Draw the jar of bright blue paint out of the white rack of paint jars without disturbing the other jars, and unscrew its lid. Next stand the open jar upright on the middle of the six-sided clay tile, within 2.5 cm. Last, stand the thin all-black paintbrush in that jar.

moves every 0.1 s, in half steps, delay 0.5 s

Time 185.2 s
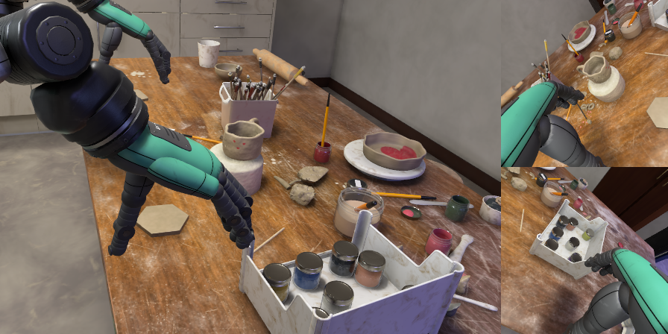C529 R489572339499600499592501539096t515488623i521606624m504606625r487607622l472604602e414538265 L453567444499600500408499461096t515512623i521394624m504394625r487393622l472396602e373547492

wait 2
Ri501500500r500489501l500498501
Ri502500500m501500500r500458494l502476507
Rm502500500r502437467l506446496
Rm502500500r503451448l507440468
Ri501500500r502479458l505463455
Rl501490466
hold
Rr500500498l500502495
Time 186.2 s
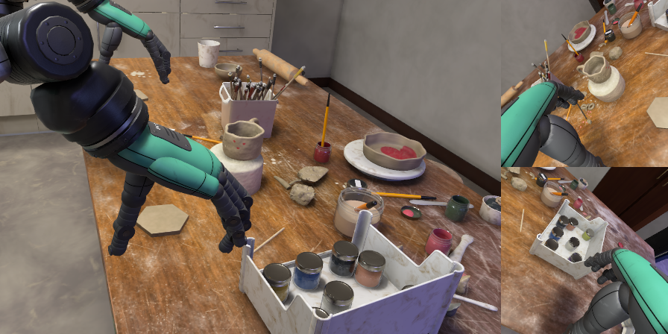C529 R489572339499600499592501539096t515488623i523605624m505606625r488560612l474575609e414538265 L453567444499600500408499461096t515512623i521394624m504394625r487393622l472396602e373547492

Rr500500498l500501497
Rr500500498l501500498 Li501500500r500511501l500502501
Rr500500498 Li502500500m501500500r500542494l502524507
Rr500500498 Li502500500m502500500r502563467l506554496
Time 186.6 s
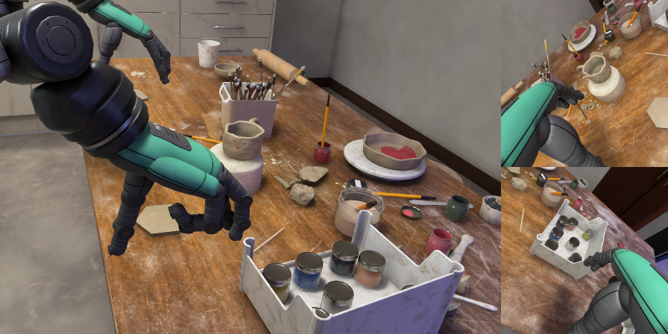C529 R489572339499600499592501539096t515488623i524605624m506606625r490539570l478539562e414538265 L453567444499600500408499461096t515512623i521394624m504394625r487393622l472396602e373547492

Lr503549448l507560468
Rr500501499 Ll504537455
Ll501510466
Ll500500487
Lr500499495l501500495
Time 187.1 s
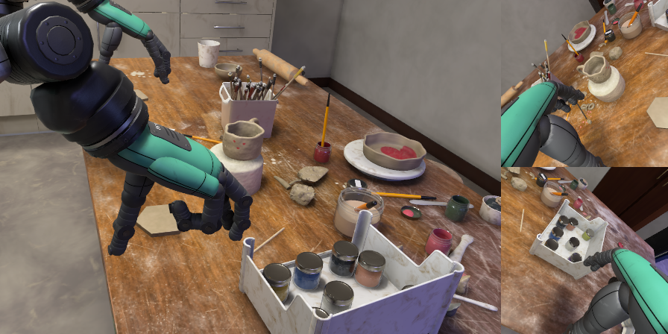C529 R489572339499600499592501539096t515488623i524605624m506606625r490539567l479539560e414538265 L453567444499600500408499461096t515512623i523395624m505394625r488439612l475425609e373547492

Re500512502 Ll501499496
Re502524506 Ll500499497
Re501534508 Lr500500499l500499499
R506500506500504500500t500505501i500492501m500495500e511530513 L500500506500506500500t500495501i500508501m500505500
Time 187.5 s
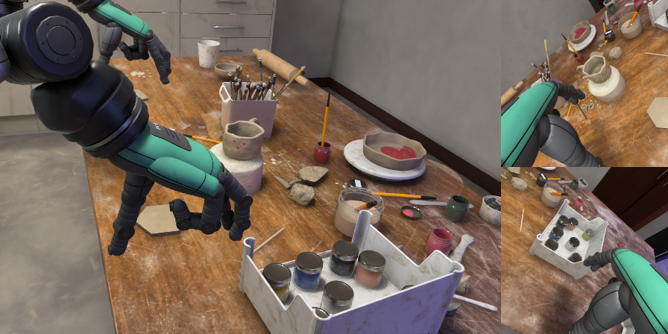C529 R489572339499600499592501539096t515488623i524605624m506606625r490540567l479539560e414538265 L453567444499600500408499461096t515512623i523394624m506394625r490460570l478462563e373547492

R520502522500510500500t500510501i500486501m500489500e530532526 L499504516500518500500t500490501i500514501m500511500
R537504537500516500500t500511501i500486500m500488500e551544548 L498506528500528500500t500489501i501514500m500512500
R552506554500524500500t500513500i500489500m500488500 L500508534500534498500t500487500i501511500m500512500
R563506567500530500500t500512500i500495500m500488500 L500508534500536498500t500488500i500505500m500512500
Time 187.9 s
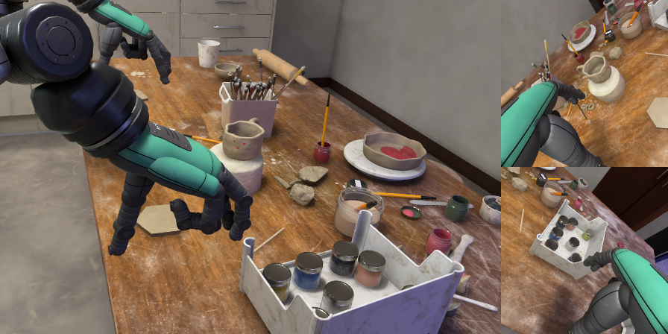C529 R489572339499600499592501539096t515488623i524605624m506606625r490540567l479539560e414542266 L453567444499600500408499461096t515512623i523394624m506394625r490459566l479461560e373547492

R573506576500532498500t500505500i500495500m500495500 L500508534500538500500t500495500i500505500m500505500
R575508578500534498500t500505500m500495500 L500508534500538500500t500495500m500505500
R576510580500536498500t500506500m500498500r500500499l500500499 L500510534498538500500t500494500i500503500m500502500
R576508580500536498500t501518499i500493500m500492499r500500497l500500498 L500508534498536500500t501482499i499507500m500508499r500500498l500500498
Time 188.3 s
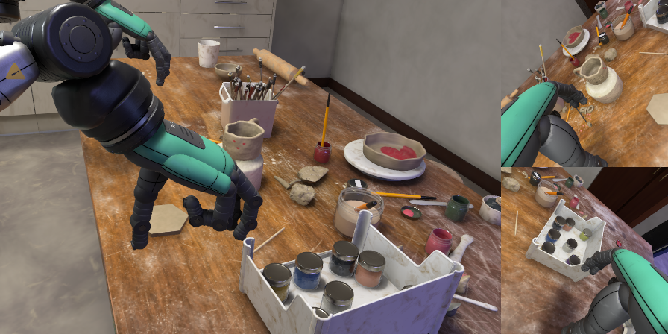C529 R496573346499600500596501528075t515501624i524589625m506593625r490540567l479539560e423551276 L453569449499600501402499478075t515499624i524411625m506407625r490460566l479461560e366547495

R577510578500536498500t500503500i500498500m500498500r500500499l500501500 L500508534500536500500t500497500i500502500m500502500r499500500l500500499
R575516576500534498500t500496500i500501500r500500501l500500501 L500508534500536498500t499504500i500499500r500500501l500500501
R569534571502532498500 L500508530500534498500t499508500r500500501l500500501
R560556561502528498500m500501500 L498506524500528498500i500498500
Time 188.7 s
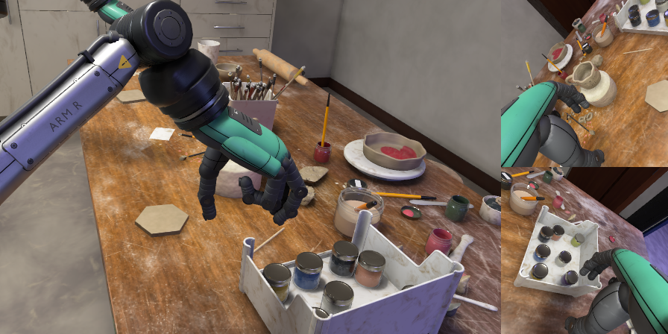C529 R512575362499600500600501504060t515510624i524584625m506585625r490540566l479539560e439559300 L453571456499600500400499506060t515490624i524416625m506415625r490460566l479461560e358547499

R539582539500520498500 L499502514
R521594518500510498500 L500500504500504500500
R508592503502504498500
R502578498502502498500
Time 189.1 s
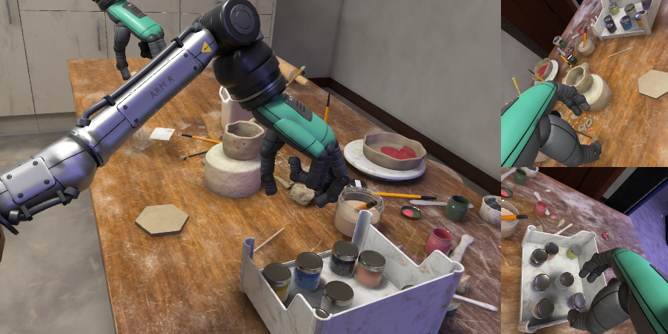C529 R528578378499600500598501480055t515512624i524583625m506583625r490540566l479539560e447556325 L453573463500600500405500531056t515488624i524418625m506418625r490460566l479461560e354547500

R500560496
R500542498
R500520500
hold
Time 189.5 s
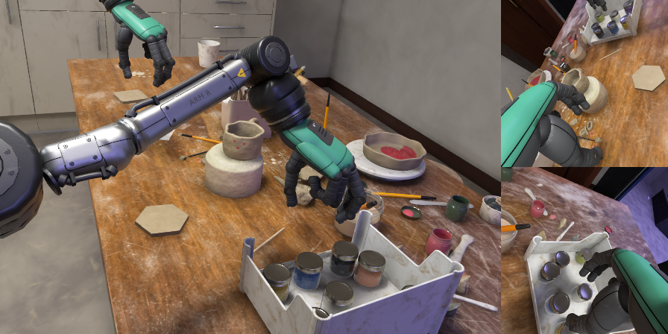C529 R534593383499600499596501471057t515511624i524583625m506583625r490540566l479539560e446558335 L453573465501600500407501538057t515489624i524417625m506417625r490460566l478461560e354547500

hold
R499512492t500501500i500499500
R499524486t500506500i500497500m500497500r500500499l500500499
R501530488t500501500i500498500m500498500r500501500l501500500e499506490
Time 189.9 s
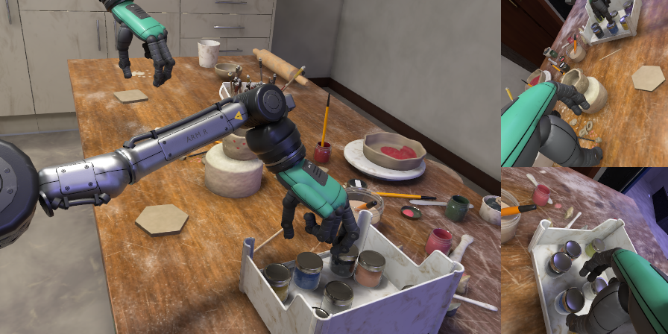C529 R534605383500600500596500471057t515511624i524583625m506583625r490540566l479539560e445561335 L453573465500600500407500537057t515489624i524417625m506417625r490460566l478461560e354547500

R500524494r500501500
R500520498r500500501
R500516500
R500510500
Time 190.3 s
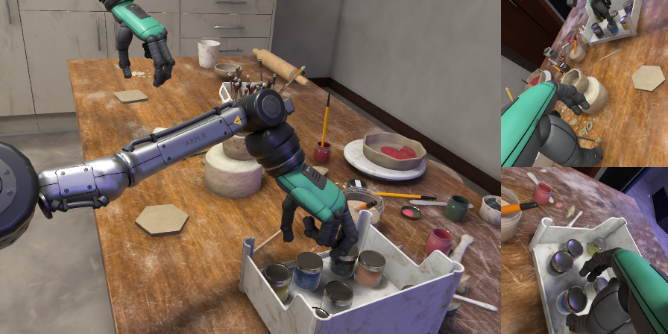C529 R534606382500600500596500471056t515511624i524583625m506583625r490540566l479539560e444562334 L453573465500600500407501537057t515489624i524417625m506417625r490460566l478461560e354547500

hold
Rr500500499
Rt500503500i500497500m500497500
Rt500505500i500495500m500495500
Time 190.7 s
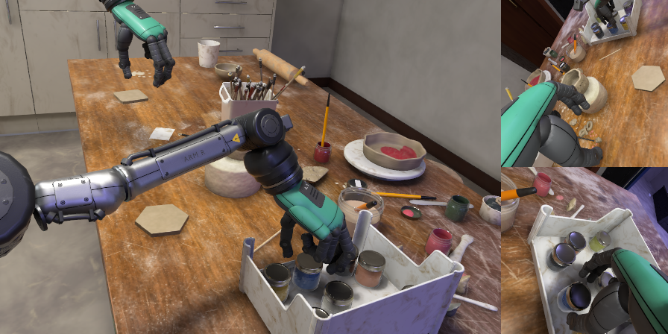C529 R534612381500600500596500471054t515512624i524581625m506581625r490540566l479539560e444563334 L453573465500600500407500537057t515489624i524417625m506417625r490460566l478461560e354547500

Rt500505500i500495500m500495500
Rt500504500i500495500m500495500
Rt500504500i500495500m500495500
Rt500504500i500495500m500495500
Rt500504500i500495500m500495500
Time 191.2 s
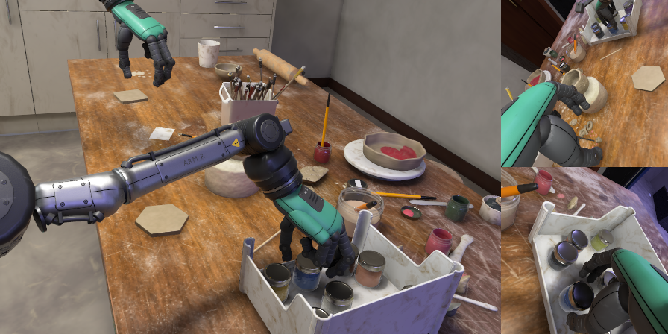C529 R534612381500600500596500471051t515513624i524579625m506579625r490540566l479539560e444563334 L453573465500600500407500537057t515489624i524417625m506417625r490460566l478461560e354547500

Rt500499500i500495500m501500500
Rt500505499i500499499m500498499l500500499
Rt500511498i499497499m500495498r500500497l500500498
Rt501512498l500500497
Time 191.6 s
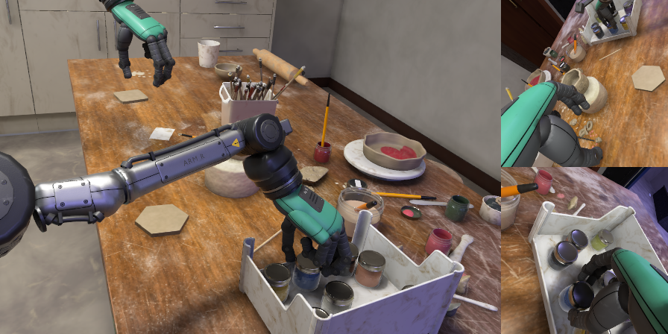C529 R534612381500600500596500471038t515519624i524572625m506573626r490540566l479539560e444563334 L453573465500600500407500537057t515489624i524417625m506417625r490460566l478461560e354547500

Rr500500497
Ri500495499r500500497l501501497
Rm500494498r500500497
Rt500511498r500500497l501501498
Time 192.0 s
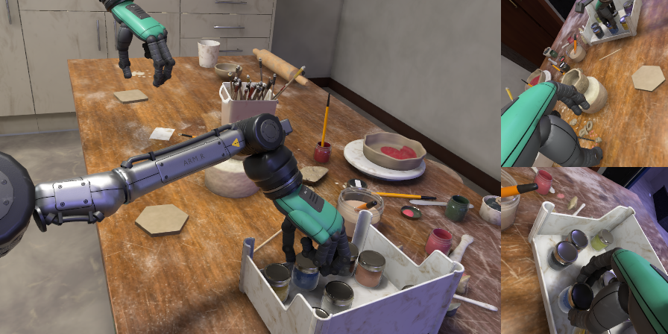C529 R534613381500600500596500471037t515519624i524571625m506572625r490540565l479539559e444563334 L453573465500600500407500537057t515489624i524417625m506417625r490460566l478461560e354547500

Rr500500497l500500498
Rl500500498
R498496500t501513498i499494499m500493498r500501498l500500498
R498482500t501514497l500501498
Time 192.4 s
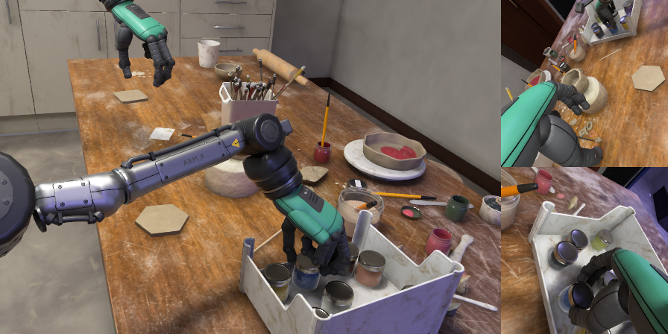C529 R534613381500600500596500471036t516520624i524571625m506572625r490540561l479540555e444563334 L453573465500600500407500537057t515489624i524417625m506417625r490460566l478461560e354547500

R500464500t501515497i499493499m500492498r499501498
R500442500r499501499l500501499
R498430500t501516497i499492498l500501499
R496420502500498500500t501517496m500491497r500502499
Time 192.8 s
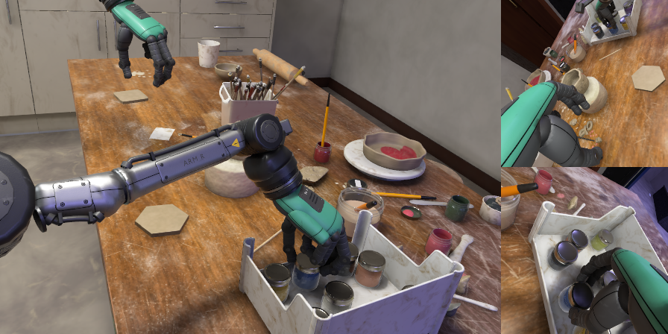C529 R534612381500600500596500471036t515520624i524570625m506572625r491541558l479540552e444563334 L453573465500600500407500537057t515489624i524417625m506417625r490460566l478461560e354547500

R489422507500492500500
R467434518500478500500
R444452532500462500500e497506462
R423476542500450500500
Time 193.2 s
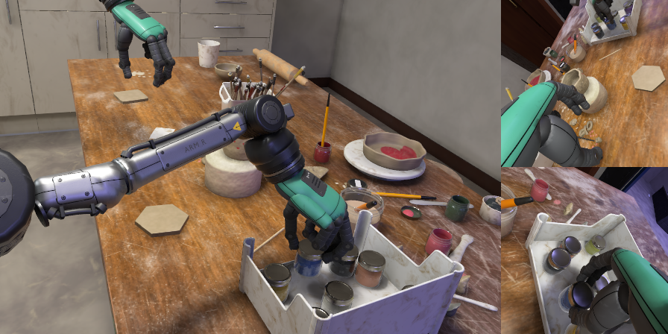C529 R534600381500600500596500471035t515520624i524570625m506572625r490542557l478541551e445561332 L453573465500600500407500537057t515489624i524417625m506417625r490460566l478461560e354547500

R410492550500440500500
R404502555498436502500
R406502555500436502500
R406502555500436500500
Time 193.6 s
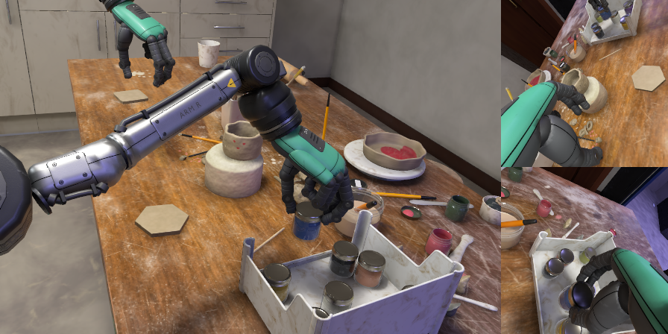C529 R525588386501600500599499490035t515521624i524570625m506571625r490543556l478542551e445560327 L453573465500600500407500537057t515489624i524417625m506417625r490460566l478461560e354547500

R404504555500436500500
R404504555500436502500e493506485
R406504555500436502500
R406502555500436500500
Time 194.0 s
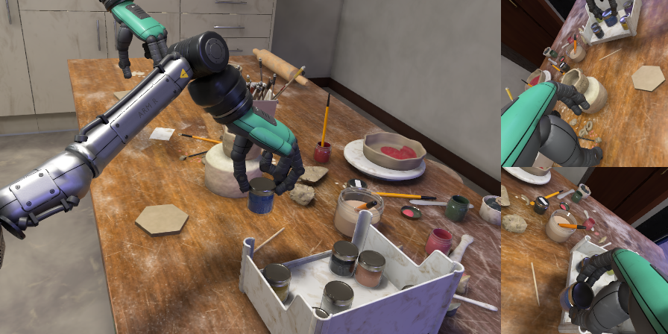C529 R506588398500600500594500534035t515521624i524570625m506571625r490543556l478542551e442564320 L453573465500600500407500537057t515489624i524417625m506417625r490460566l478461560e354547500

R408508553502438502500
R425522545502450502500
R443538534500462502500
R464552521500476500500
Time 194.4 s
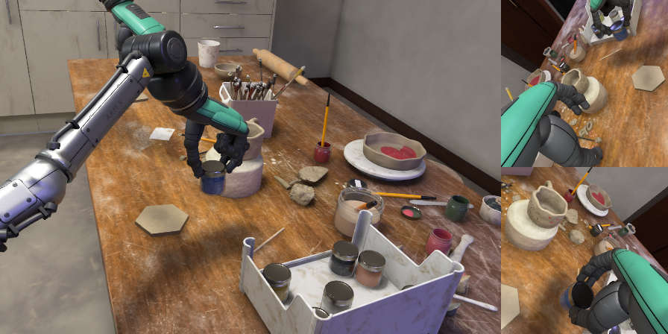C529 R489588408501600499573500568035t515521624i524570625m506571625r490543556l478542551e440566317 L453573465500600500407500537057t515489624i524417625m506417625r490460566l478461560e354547500

R481562511502488500500
R494564504502496500500
R498562500
R500552500
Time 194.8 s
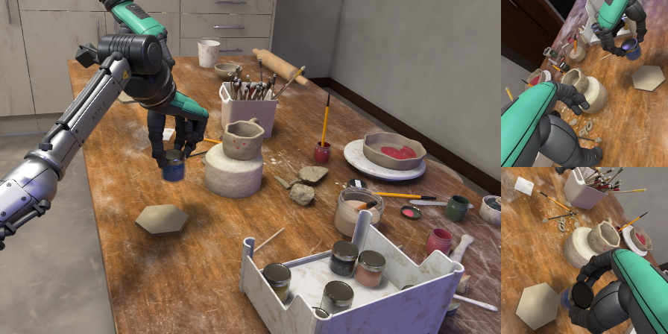C529 R472594418500600499541501591035t515521624i524570625m506571625r490543556l478542551e439569319 L453573465500600500407500537057t515489624i524417625m506417625r490460566l478461560e354547500

R500538500500500500500
R500520500
R500506500
Rt502517496i498492498
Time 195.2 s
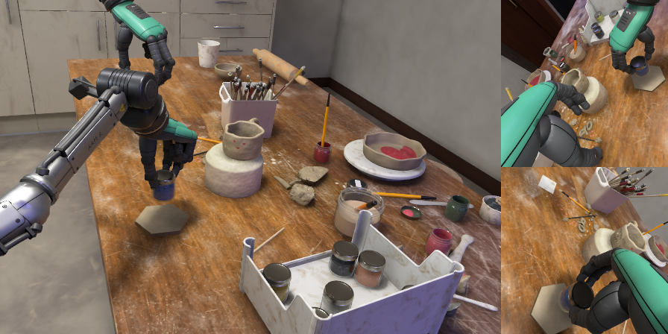C529 R471607419500600500538500593035t515521624i524570625m506571625r490543556l478542551e435573318 L453573465500600500407500537057t515489624i524417625m506417625r490460566l478461560e354547500

hold
hold
hold
hold
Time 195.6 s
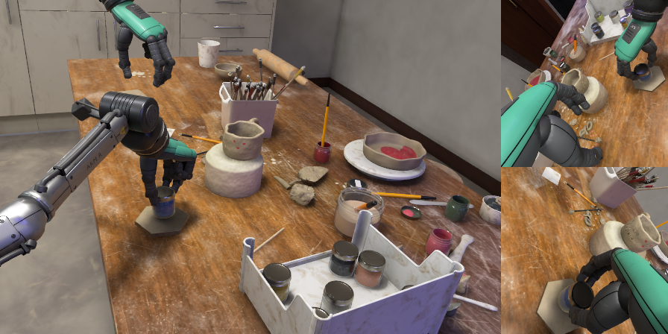C529 R471611419500600500538500593035t515521624i524570625m506571625r490543556l478542551e434575318 L453573465500600500407500537057t515489624i524417625m506417625r490460566l478461560e354547500

hold
hold
hold
R500504500
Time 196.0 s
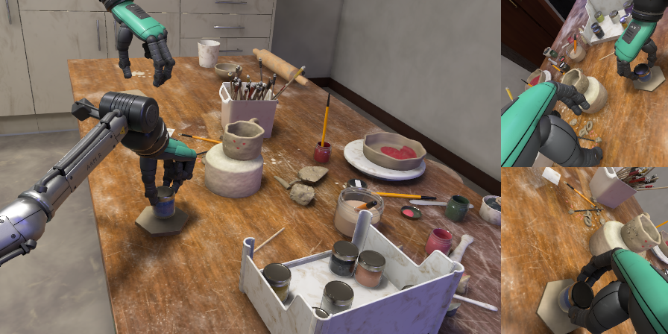C529 R471611419500600500538500593035t516521624i523570625m506571625r490543556l478542551e434575318 L453573465500600500407500537057t515489624i524417625m506417625r490460566l478461560e354547500

R500508500
R500508500
R500508500
R498508500
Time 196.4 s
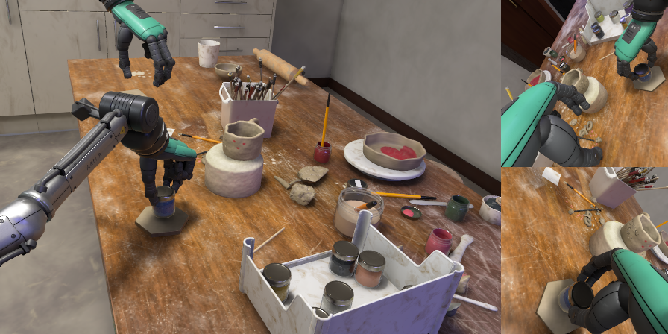C529 R471611419500600500538500593035t516521624i523570625m506571625r490543556l478542551e434575318 L453573465500600500407500537057t515489624i524417625m506417625r490460566l478461560e354547500

R498508500
R498508500t500517497m500491498
R500498500
hold
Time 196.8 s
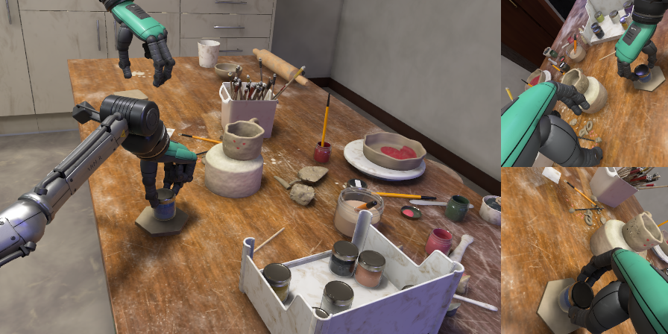C529 R471613419500600500538500593035t516521624i523570625m506571625r490543556l478542551e434575318 L453573465500600500407500537057t515489624i524417625m506417625r490460566l478461560e354547500

hold
hold
hold
hold
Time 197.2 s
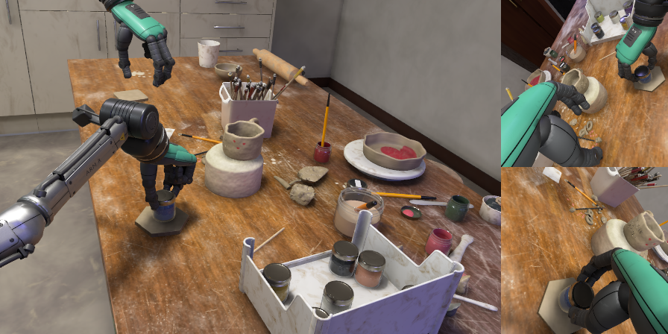C529 R471613419500600500538500593035t516520624i523570625m506571625r490543556l478542551e434575318 L453573465500600500407501537057t515489624i524417625m506417625r490460566l478461560e354547500

R500500498t500512498i500495499m500494498
Rt500503500i500499500m500499500
Rt500499500i500501500m500501500
Rt500499500i499501500m500501500
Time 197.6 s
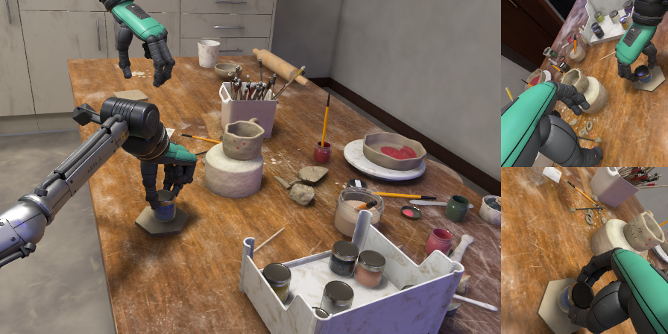C529 R471613419500600500538500593035t516520624i523570625m506571626r490543556l478542551e434575318 L453573465500600500407500537057t515489624i524417625m506417625r490460566l478461560e354547500

Rt500498500i499502500m500502500
Rt500498500i500502500m500502500
Rt500494500i500507500m500507500r500499502l500499501
Ri500508500m500507500r500497503l500498505
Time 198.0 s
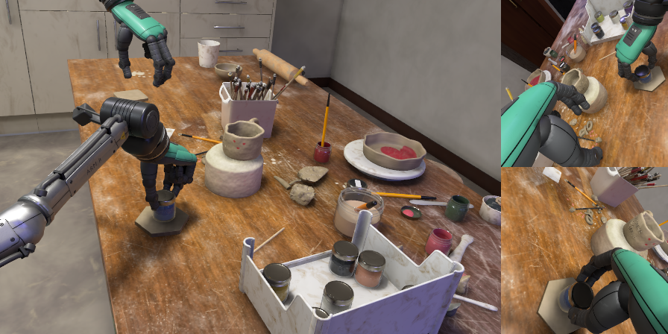C529 R471613419500600500538500593038t516519625i524571625m506572626r490543556l478542551e434575318 L453573465500600500407500537057t515489624i524417625m506417625r490460566l478461560e354547500

Ri500506500r500498506l500499504
Rt499499500r500499504l501498504
Rl501499504
Rr500500502l501500504
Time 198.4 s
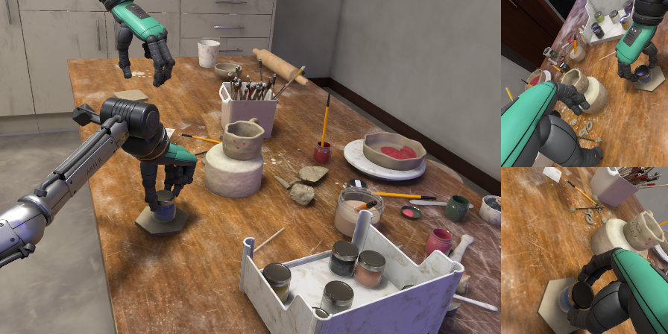C529 R471614419500600500538500593048t516515625i523577625m506578626r490542557l478541551e434575318 L453573465500600500407500537057t515489624i524417625m506417625r490460566l478461560e354547500

R498496500t500498500i500503500m500502499r500500502
R498482500r500500502l500500502
R500466498t500497500i500503500m500503500r500500502
R502450496504502502500t500497500i500502500m500503500r500500502
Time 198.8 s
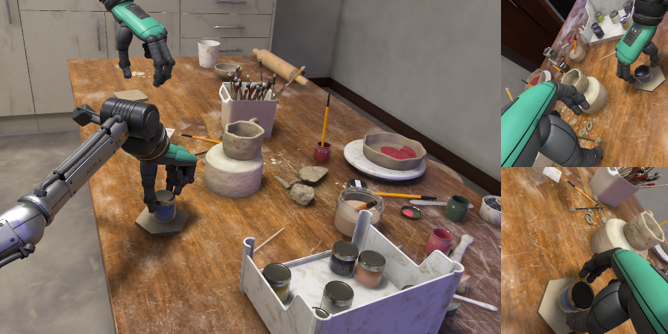C529 R471613419500600500538500593053t515512625i523581625m506581626r490540562l479539556e434575318 L453573465500600500407500537057t515489624i524417625m506417625r490460566l478461560e354547500

R505446492508504507500
R507456484515508515500r500500501
R510472475522512522500 L502500494500502500500
R510482471526514524500 L507506480500512500500
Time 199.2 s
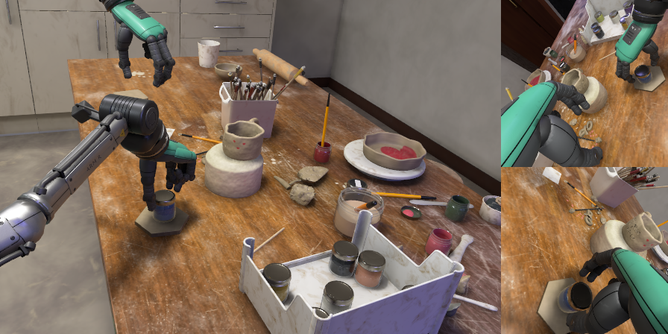C529 R471609419500600500538500592059t515510625i523584625m506584625r490540565l478539560e434575318 L453573465500600500407500537057t515489624i524417625m506417625r490460566l478461560e354547500

R510486471526514522500 L512510467500522500500
R510490471526514522500 L517512459500526500500
R512492471526514524500 L519512459500528500500
R512492471524514524500 L517512457500528500500
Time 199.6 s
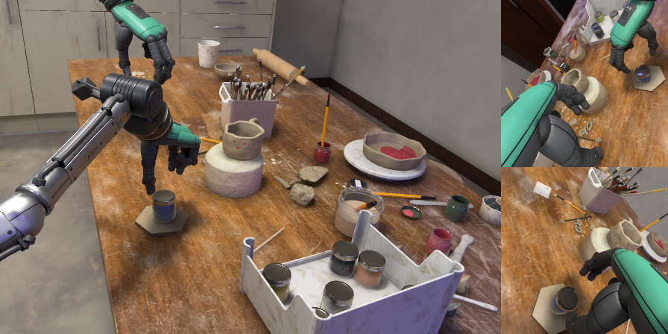C529 R472601415489599513545493589061t515508625i523585625m506585625r490540566l479539560e434574313 L453573464500600500408501539057t515489624i524417625m506417625r490460566l478461560e354547500

R510490471524514522500 L517514457500528500500
R510490471526514522500 L517514457500528500500
R510492471526512524500 L517514457500528500500
R510492471526512524500 L517512457500528500500
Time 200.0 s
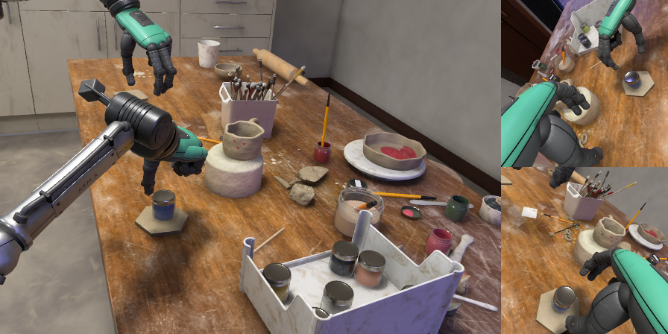C529 R473598411478592531554485583062t515508625i523585625m506585625r490540566l479539560e429576305 L456576457500600499416500554057t515489624i524417625m506417625r490460566l478461560e360549497

R508492473526514522500 L519514457500528498500
R508492473526514522500 L519514457500528498500
R508494473524514524500 L517512457502528500500
R508496477526514524500 L517512457502526500500
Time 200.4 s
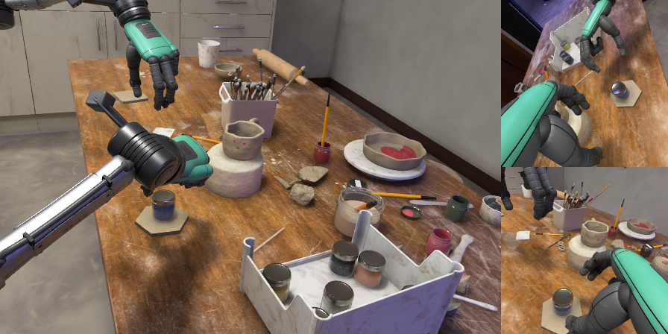C529 R475596405468580550565480573062t515508625i523585625m506585625r490540566l479539560e423578299 L460579447500600499428500570057t515489624i524417625m506417625r490460566l478461560e368551493

R505502482526514524500 L517514457500526500500
R503510488526514522500 L517514457500528500500
R500516496526514522500 L519514459500528500500
R498524502526514522500 L519516457500528500500
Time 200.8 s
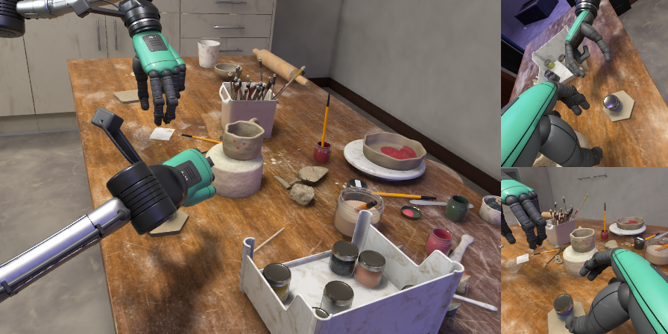C529 R477594400462563568575479562062t515508625i523585625m506585625r490540566l479539560e417580295 L464581438500600500445500583057t515489624i524417625m506417625r490460566l478461560e376553487

R496528506524514524500 L517522457500526500500
R493532510524514524500 L515534461500526500500
R493534514526514522500 L514544469500522500500
R493536516526514522500e459528541 L507552480500514500500e514510477
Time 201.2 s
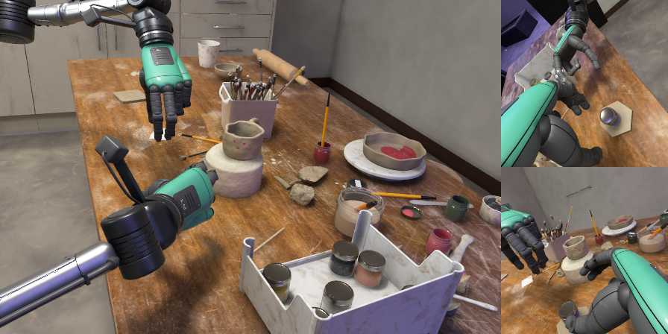C529 R477595398461542582585481550062t515508625i523585625m506585625r490540566l479539560e409586297 L467585429500600500462500593057t515489624i524417625m506417625r490460566l478461560e385554480

R493530514523512520500 L503556490e501512488
R495516508513506511500 L500550496
R498506502504502504500 L500542498500500498500
L500532500
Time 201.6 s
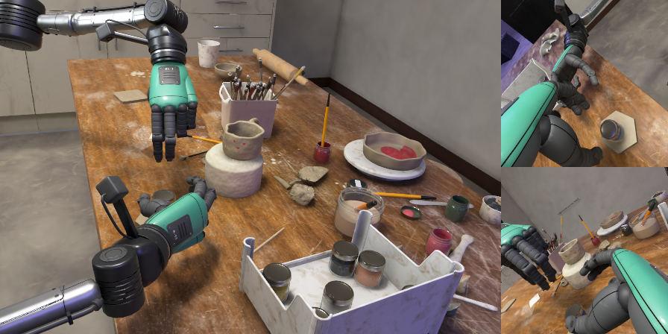C529 R477600400465519592592487537062t515508625i523585625m506585625r490540566l479539560e400593304 L471591421499600500480500598057t515489624i524417625m506417625r490460566l478461560e392555472

L500522500
R500498500 L500510500
hold
hold
